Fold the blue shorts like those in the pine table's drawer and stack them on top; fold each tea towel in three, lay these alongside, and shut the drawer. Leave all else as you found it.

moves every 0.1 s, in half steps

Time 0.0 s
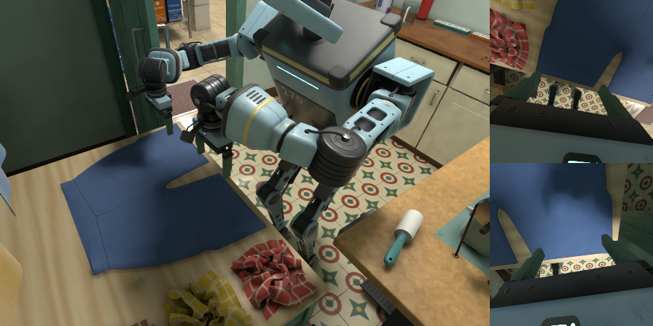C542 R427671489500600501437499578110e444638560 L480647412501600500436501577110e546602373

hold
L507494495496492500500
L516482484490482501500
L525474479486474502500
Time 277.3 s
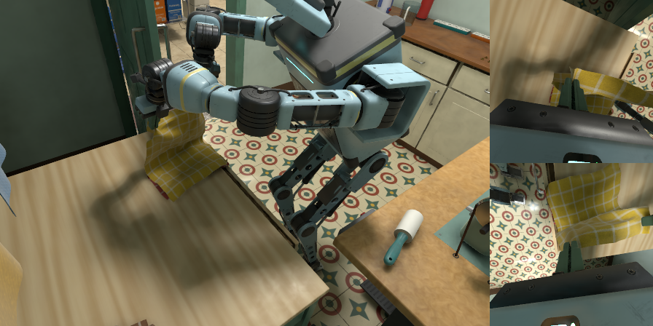C542 R461647493486598488430481431002e463607576 L428654461475595517572506570003e507600411

R521522478498500496500 L521522478495500491500
R521524478497500494500 L521522476493498491500
R521524478 L521522478493498493500
R522524480498498496500 L521522478495500493500
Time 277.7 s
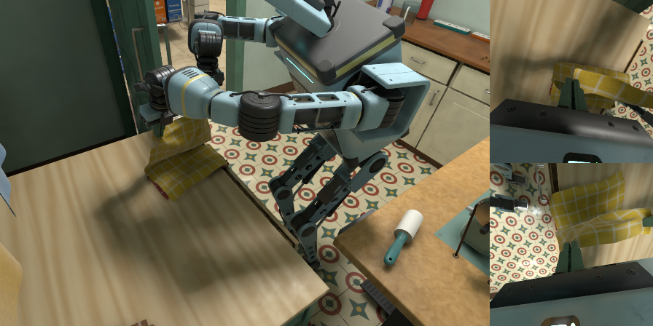C542 R465652489489598486430482431002e462610572 L432659456480597513571505570003e508602408

R523522478498498496500 L521522476495500491500
R521522478499500494500 L521522478495500491500
R523522478499500494500 L521522478495500491500e503498488
R525520477496498496500e496508479 L521520474495500491500
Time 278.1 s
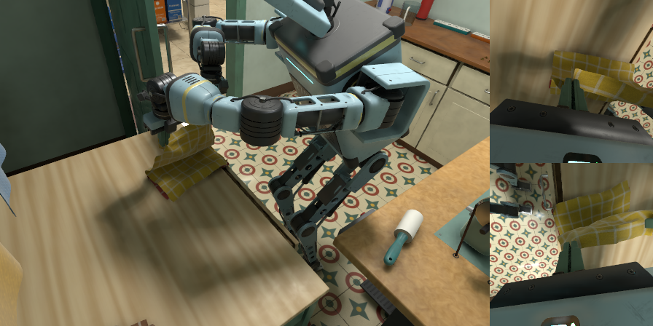C542 R470657484493599485430484431002e461614567 L437664452486599510572503570003e509603404

R525518475496498496500 L523518474493498493500
R525518475498500496500 L523518474493498493500
R525520477499500494500 L523520474495500491500
R525520475 L521520474495500491500
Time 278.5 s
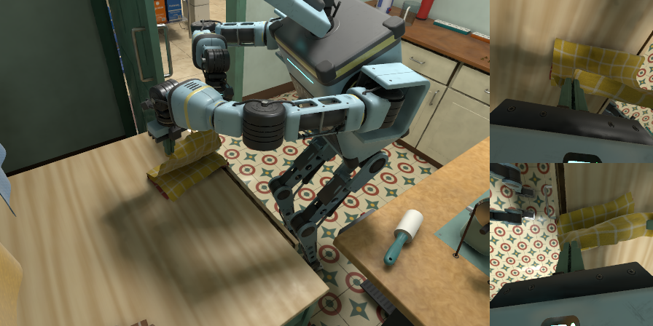C542 R475661479496598483430485430002e460616563 L442667446492600505571502570003e510603401

R525520475498500496500 L523520476495500493500
R525520475499498494500 L523520474495500493500
R525520477497498494500 L523518474495500491500
R525518479 L521518476495500491500
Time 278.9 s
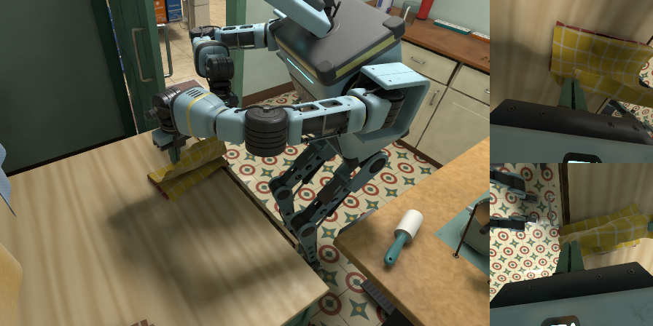C542 R480665473500598482430487430002e460620557 L447672441498600502572500570003e512605398

R516510488498500498500 L512510485
R507504495
L500500500498500500500
hold
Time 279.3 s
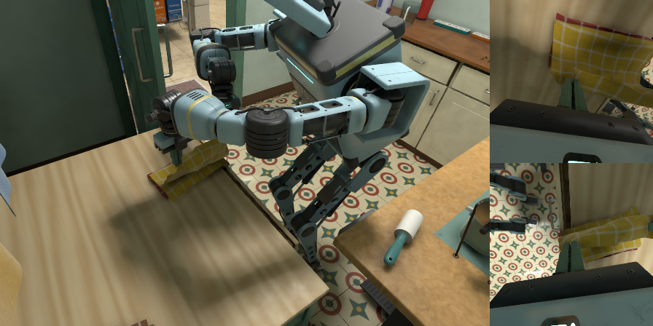C542 R482667471501598481430487430002e460621555 L449673439500600500572500570003e512605397

hold
hold
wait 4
R509502493 L509502493496498500500
R518504484502500498500 L518504486494498497500
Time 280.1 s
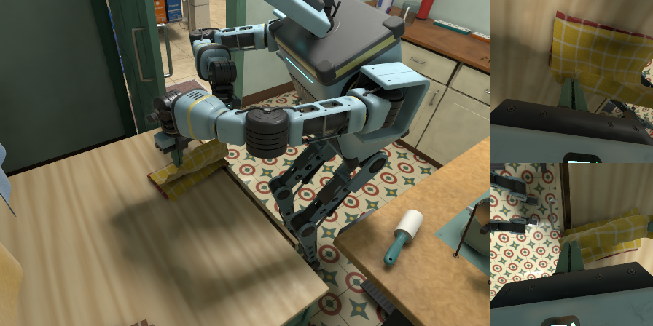C542 R483667471501598481429487430002e460621555 L450673439501600499571500570003e512605397

R522504480 L522506482494498495500
R518506482502500500500 L520506484494498495500
R507514495506500503500 L511512493498500500500
R497522506509502507500 L500520502502500502500
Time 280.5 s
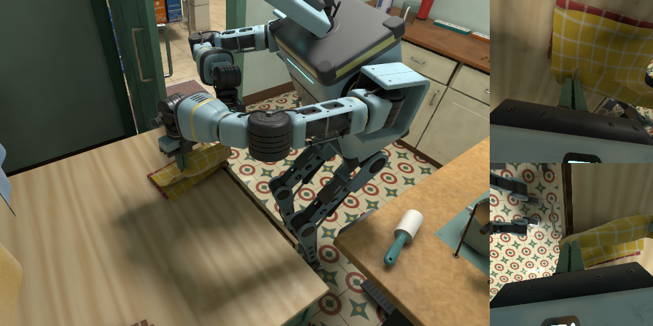C542 R486669468500599484429489430002e460622549 L454675436502600496571501570003e513605394

R491524509511502509500 L495524506504500504500e500510498
R491524509511502509500 L493524507504500504500e502506498
R491524511513502510500 L495522506504500504500
R489524511513502512500e500494484 L495522506504500504500
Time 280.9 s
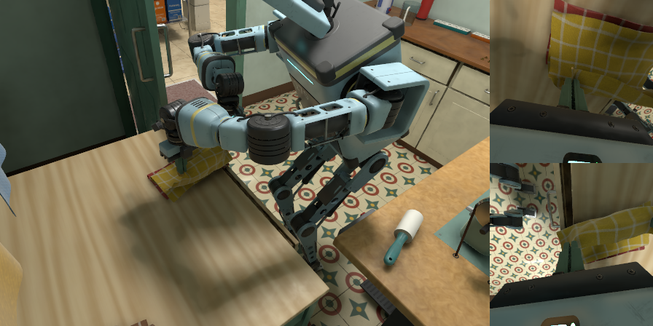C542 R484674470492599493429490430002e460622546 L452680438499600499571501571003e513607394

R489526511511502509500e502496484 L493522505506500505500
R489524511511502509500 L493522505506500505500
R486522515511500507500 L491518509
R484518516509500507500 L488514513504500502500
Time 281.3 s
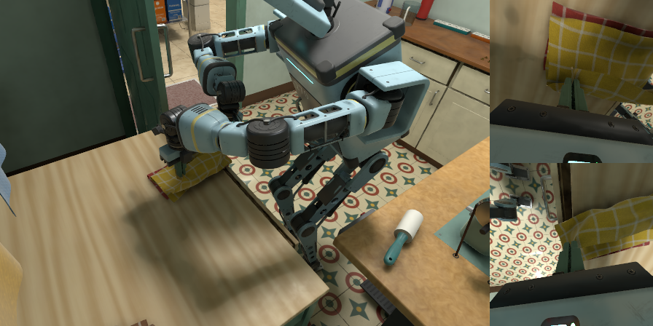C542 R481679473486599501429491430002e461622544 L451685439497600502571501571003e513610394

R482516520507502507500 L486508517504500504500
R482516520507502507500 L486508515504500504500
R482516520509500505500 L486510515504500502500
R480518520509500505500 L486510513504500502500
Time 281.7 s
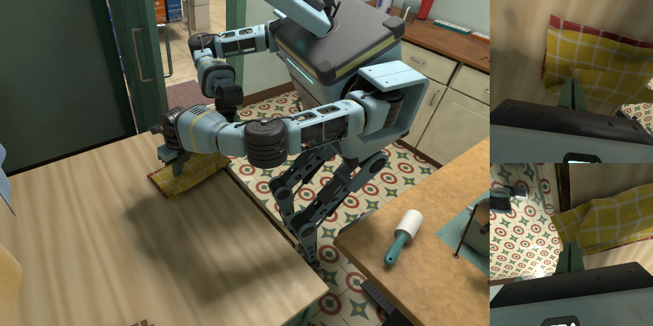C542 R477683477481598507429492430002e461623545 L448687442494600505571501571003e512613397

R480518520509502507500 L486510513504500504500
R482516520509502507500 L486510513504500504500
R482516518507500505500 L486510515504500504500
R482516518507500505500 L486510515
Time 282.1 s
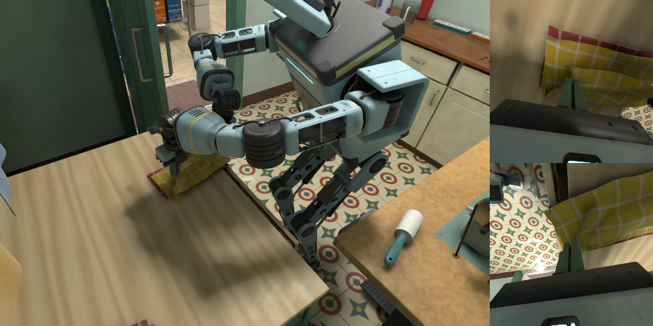C542 R474686481477597513429493430002e461623546 L445689445492599507571501571003e512615399

R482516520509500505500 L486510515504500502500
R484516518507500507500 L486508513504500502500
R489510511 L491504507502500502500
R498504504502500500500
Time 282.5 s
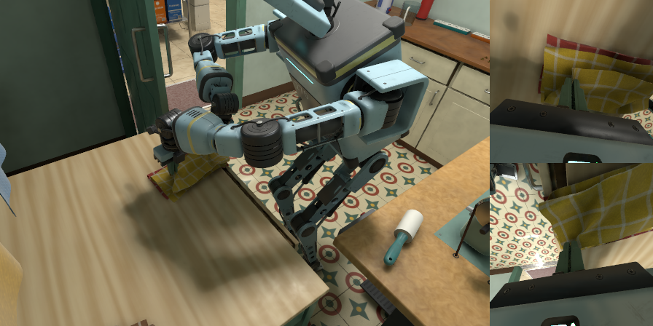C542 R470689484474595517429493430002e461624547 L442690447490599509571501571003e511617402

hold
R500500500
hold
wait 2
L500502500
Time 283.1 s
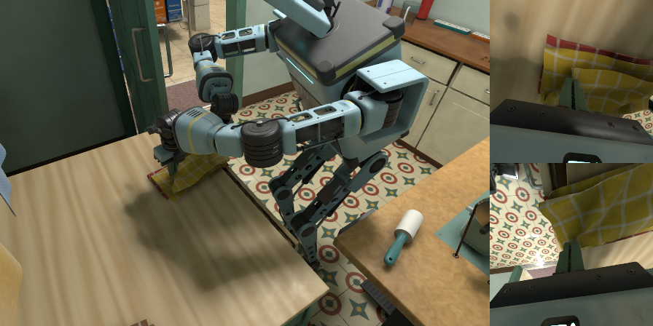C542 R470689484474595518429494430002e461624547 L443690447490599509571501571003e511617402

R496506504 L500508504
R491514507502502500500 L501514506
R491518509502502498500 L501516508
R491516507502500498500 L499514508502500500500
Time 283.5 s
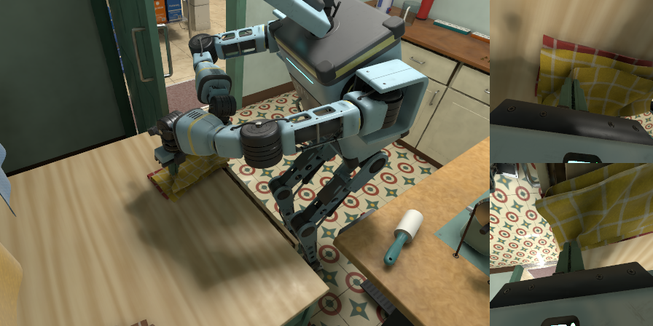C542 R469692486475595519429495430002e461625548 L443693449490599509571501570003e510618403

R489516507502500498500 L499514508
R489516507 L499514506
R493510505 L500510504
hold
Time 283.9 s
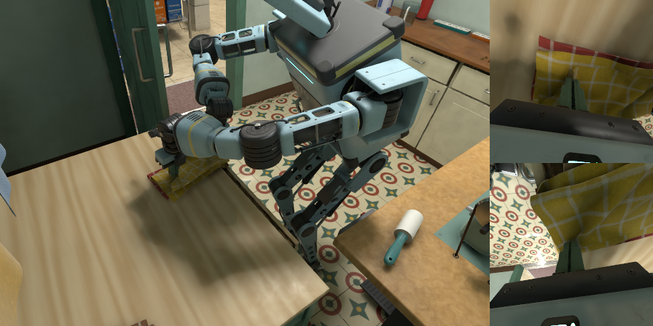C542 R467695487475595520429496430002e461626549 L442695450490599510571500570003e510620404

hold
hold
R502500500500500500510 L498500498500500500511
R502500502500500500522 L494500495500500500524
L493500495
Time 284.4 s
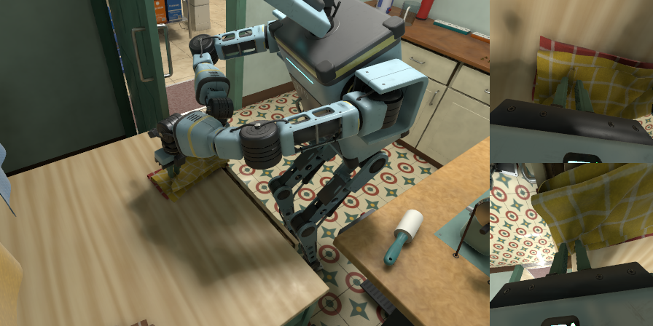C542 R467695487475595520429496430016e461626549 L442695449490599510571500570015e510620404

R502500502500500500513 L493500495500500500517
L493500493
L495500493
R502500500 L496500496
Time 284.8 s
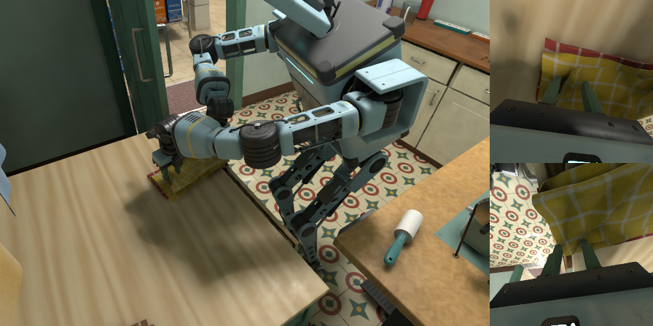C542 R467695487475595520429496430036e461626549 L441695448490599510571500570039e510621405

hold
hold
hold
R500484500 L500484500e498484498
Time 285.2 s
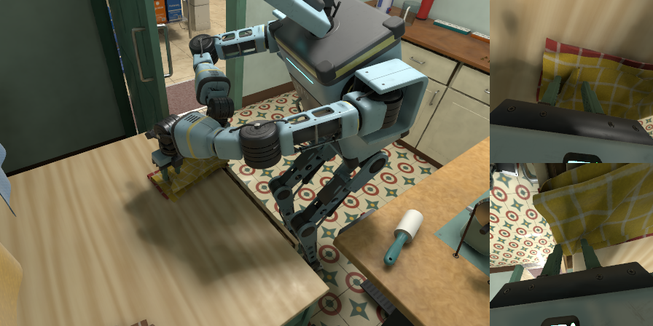C542 R468695487475595520429496430036e461626549 L440695448490599510571500570039e510621405

R500468500500498498500 L500466500
R498458500 L500456500500502500500
R500458498500502498500e494474499 L502460498500500498500
R501458492496510496500e494474499 L508458483500494500500
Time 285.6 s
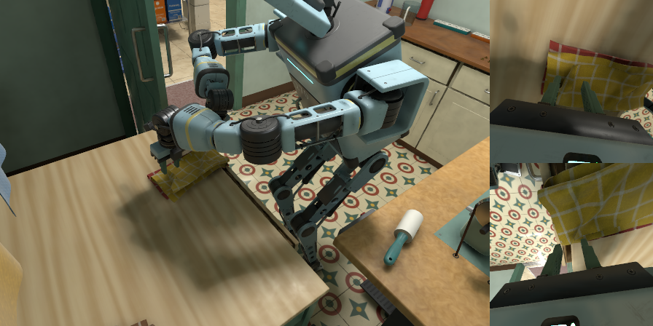C542 R468686487477595519428497431036e460622550 L441686448490599510571500571039e510616403

R500458482491518491500 L516456466502490500500
R501456478487522490500 L521454456502488500500
R501456478487524490500 L523456456502486500500
R501458478487524488500 L523456458502486502500e524464452
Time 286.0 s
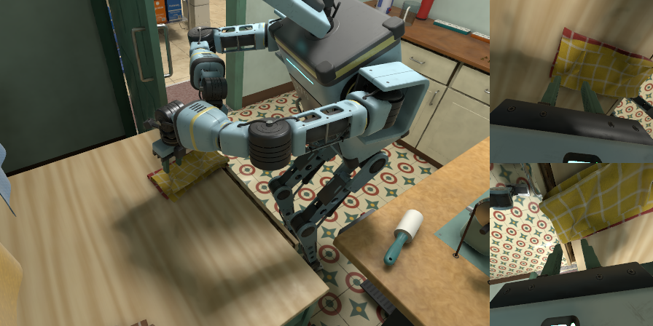C542 R468676483487598514417497444036e460618550 L445677438488599510564500577039e514610393

R501458478485524488500 L521456458502486502500
R501456476485524490500 L521456458502486500500
R503458478487522490500 L521458456500486500500
R501456476487522488500 L519454456500486500500
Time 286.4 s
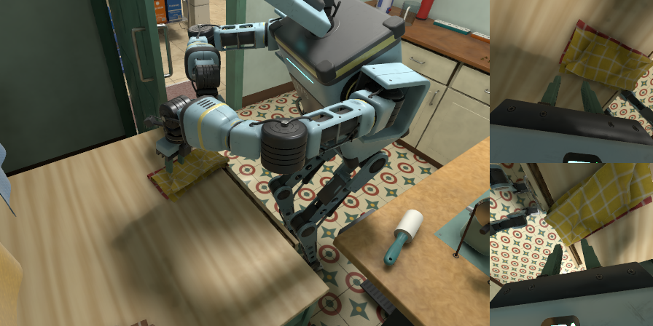C542 R468667478496600505409499459036e459616551 L450667429486599509555500583039e520603383

R501460478487522488500 L519458460502488500500
R500474486493514493500 L513474475502492500500
hold
hold
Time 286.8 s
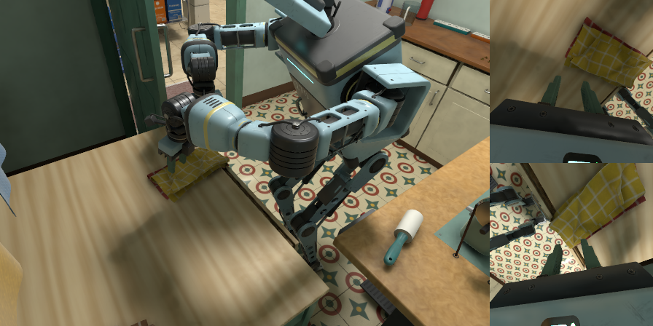C542 R468662475501600501406501467036e459615551 L452663425485598509551500586039e524601378

hold
hold
hold
B501500505
B502501515
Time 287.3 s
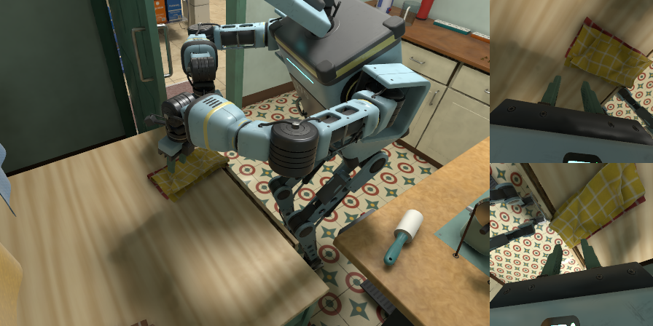C542 R468663475501600501406501466036e459615551 L452663425485598509551499586039e524601378

R500500500 B504502526
B506503537
B508503546
B509503555
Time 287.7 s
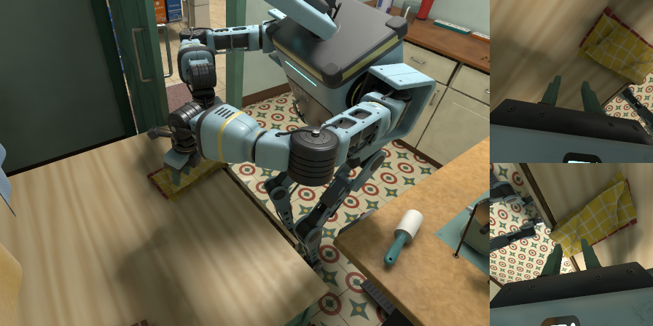C542 R469662462501600501410501457036e452615536 L458663410484598508542500591039e535601371

B509504562
B510505569
B512505575
B512505578
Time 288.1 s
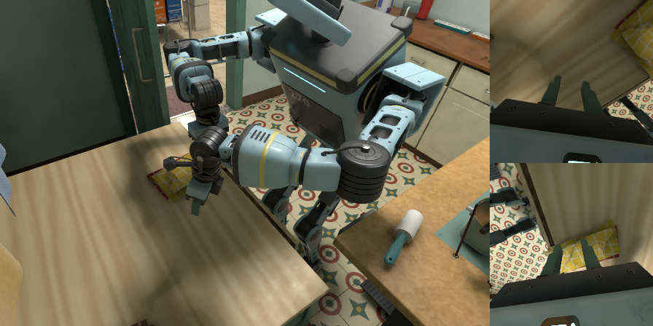C542 R475662436500600501420501439036e444615506 L475663384483598504523500597039e558601361

B512506580
B513506581
B513506580
B512505578
